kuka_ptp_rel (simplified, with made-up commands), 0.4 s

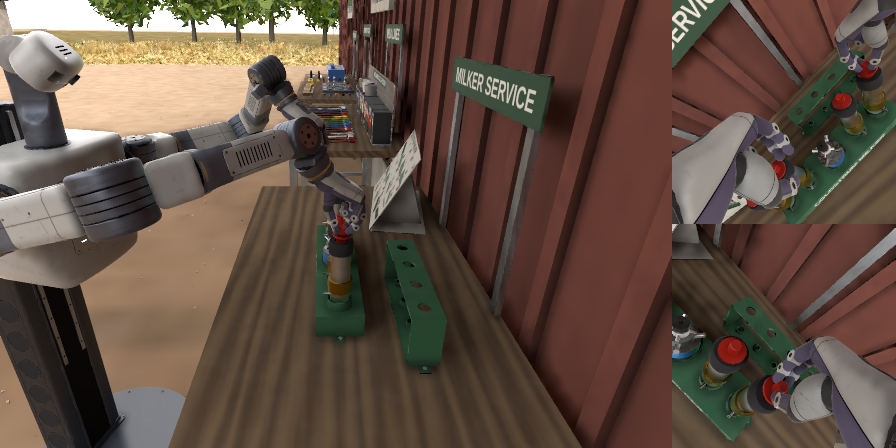R joints 108 5 -95 68 -92 64 -144, 636 100 255, -4 -1 -100, 87 50 -4, 8, tips 15 37 124, 24 59 125, 6 60 125, -10 43 56, -22 41 51. L joints 91 63 -51 112 77 -101 43, 504 305 337, 0 0 -100, -100 0 0, 25, tips 15 -26 124, 24 -66 125, 7 -67 125, -10 -40 66, -21 -39 60. Torso joints 585. Base. Camera 797 -680 641, -20 88 -43, 97 22 1

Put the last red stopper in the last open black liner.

R: PTP_REL {A1 0.32, A2 2.48, A3 -0.82, A4 5.41, A5 -3.87, A6 -3.42, A7 4.57}
R: GRIP(0.0)
L: PTP_REL {A1 -0.05, A2 0.09, A3 0.03, A4 -0.01, A5 0.03, A6 0.07, A7 -0.07}
L: GRIP(25.3)
